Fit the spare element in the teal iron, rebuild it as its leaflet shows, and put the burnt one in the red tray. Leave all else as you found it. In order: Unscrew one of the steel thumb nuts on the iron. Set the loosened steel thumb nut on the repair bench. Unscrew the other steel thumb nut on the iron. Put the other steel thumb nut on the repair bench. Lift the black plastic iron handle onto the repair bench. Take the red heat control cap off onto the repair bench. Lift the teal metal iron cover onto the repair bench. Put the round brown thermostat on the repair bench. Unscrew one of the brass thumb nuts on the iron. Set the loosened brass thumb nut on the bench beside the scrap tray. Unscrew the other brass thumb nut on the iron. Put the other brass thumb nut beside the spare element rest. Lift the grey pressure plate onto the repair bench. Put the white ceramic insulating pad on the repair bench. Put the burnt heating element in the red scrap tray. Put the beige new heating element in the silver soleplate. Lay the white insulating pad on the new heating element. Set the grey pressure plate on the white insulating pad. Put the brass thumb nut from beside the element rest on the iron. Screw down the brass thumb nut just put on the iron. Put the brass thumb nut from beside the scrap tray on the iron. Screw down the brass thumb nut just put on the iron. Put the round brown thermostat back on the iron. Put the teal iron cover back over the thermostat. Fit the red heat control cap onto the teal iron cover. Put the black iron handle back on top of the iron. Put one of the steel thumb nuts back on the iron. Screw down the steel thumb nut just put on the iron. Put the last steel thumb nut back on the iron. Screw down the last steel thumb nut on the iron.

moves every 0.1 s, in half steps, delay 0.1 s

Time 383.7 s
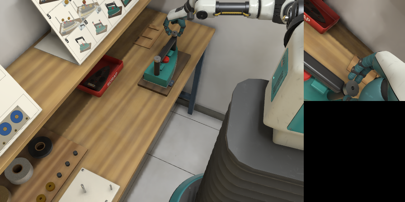C553 R531722515504600499407504536035t516522624i524572625m507573625r490542556l478541551e624666476

R488504499491498478500t500488500r500497504l501498504
R490506500491500476500t500498500r500498506l501500505
R490508500491500476500
R493508500493500480500t500503500r500500504l500500503
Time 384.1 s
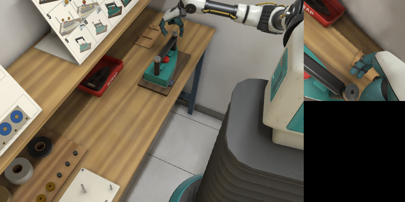C553 R529723516519598492409520535058t515509624i524582625m507582625r490540563l479539557e611675471

R492504497497500485500l500500502
R480500487499500492500
R465496481r500500501
R456496489
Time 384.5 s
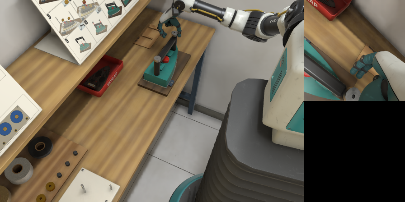C553 R527725514527596489411529534058t515509624i524582625m507582625r490540565l478539559e601679468

R455496506
R463496525t499506500
R483494539t497507500
R507496543t495507500
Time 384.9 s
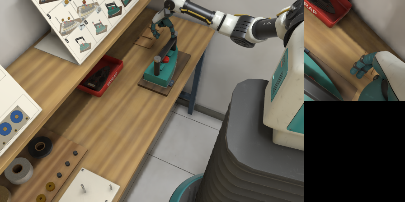C553 R519725516527596489411529534058t520509624i524582625m507582625r490540566l478539559e589678465

R531496539t492504500
R547496518t493500500
R550496493t494496500
R539496469t497492500
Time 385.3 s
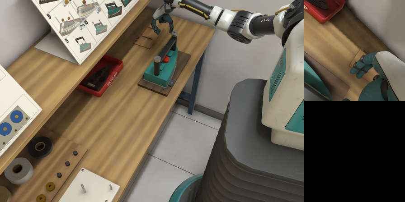C553 R524725522527596490411529534047t513520624i524582625m507582625r490540566l478539559e596676469

R520496455t501490500
R492496454t504491501
R471496463t507495501
R458496483t508499501
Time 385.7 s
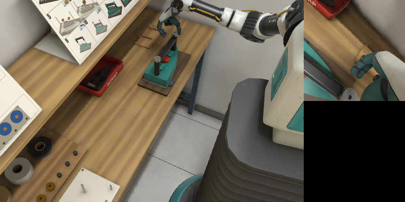C553 R527725515527596490411529534061t509506624i524582625m507582625r490540566l478539559e600679467

R456496504t506503500
R465496526t503506500
R485498539t500507500
R510496543t496507500
